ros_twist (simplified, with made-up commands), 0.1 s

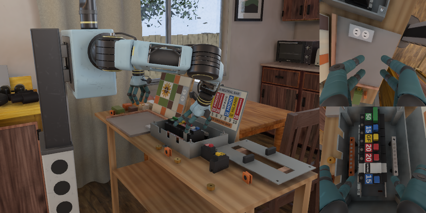R 465 -65 88, -5 45 -89, 99 12 0, 112, tips 19 -92 115, 19 92 115, -19 51 131, -19 -51 131. L 325 254 146, 0 0 -100, -93 -37 0, 35, tips 19 25 131, 19 -26 131, -19 -25 131, -19 25 131. Base. Camera -147 -1078 497, 39 88 -26, 91 -41 -2

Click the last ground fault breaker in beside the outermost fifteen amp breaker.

right_twist: {linear: {x: -0.004, y: -0.028, z: 0.032}, angular: {x: 0.00, y: 0.01, z: -0.26}}
right_gripper: {position: 0.112}
right_thumb: {thumb_x: 0.000, thumb_y: 0.000, thumb_z: 0.000}
right_index: {index_x: 0.000, index_y: 0.000, index_z: 0.000}
right_middle: {middle_x: 0.000, middle_y: 0.000, middle_z: 0.000}
right_ring: {ring_x: 0.000, ring_y: 0.000, ring_z: 0.000}
left_twist: {linear: {x: 0.000, y: 0.000, z: 0.000}, angular: {x: 0.00, y: 0.00, z: 0.00}}
left_gripper: {position: 0.035}
left_thumb: {thumb_x: 0.000, thumb_y: 0.000, thumb_z: 0.000}
left_index: {index_x: 0.000, index_y: 0.000, index_z: 0.000}
left_middle: {middle_x: 0.000, middle_y: 0.000, middle_z: 0.000}
left_ring: {ring_x: 0.000, ring_y: 0.000, ring_z: 0.000}
cmd_vel: {linear: {x: 0.000, y: 0.000}, angular: {z: 0.00}}
